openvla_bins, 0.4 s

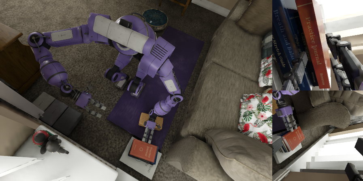R -210 119 915, 83 49 29, 22 19 -96, 128. L 89 435 1251, -31 89 -34, 8 -33 -94, 46. Camera 1446, 13 -45 -88

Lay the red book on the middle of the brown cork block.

128 128 128 128 128 128 255 124 141 121 128 128 128 91
